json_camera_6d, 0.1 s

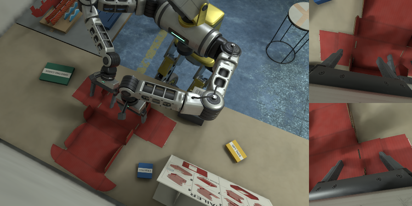R -252 -16 1089, -31 81 49, -85 -47 24, 108. L -93 47 975, -2 51 86, -85 -47 25, 102. Base. Camera 990, -1 -43 -90
{"right": {"position": [-0.252, -0.016, 1.089], "rotation": [-0.425, 0.342, -0.838, -0.849, -0.471, 0.238], "gripper": 0.108}, "left": {"position": [-0.093, 0.047, 0.975], "rotation": [-0.533, 0.724, -0.437, -0.846, -0.469, 0.254], "gripper": 0.102}, "base": [0.000, 0.000, 0.000]}

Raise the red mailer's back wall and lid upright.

{"right": {"position": [-0.254, -0.009, 1.106], "rotation": [-0.423, 0.339, -0.840, -0.848, -0.475, 0.235], "gripper": 0.108}, "left": {"position": [-0.109, 0.081, 0.950], "rotation": [-0.534, 0.742, -0.405, -0.846, -0.469, 0.255], "gripper": 0.067}, "base": [0.000, 0.000, 0.000]}
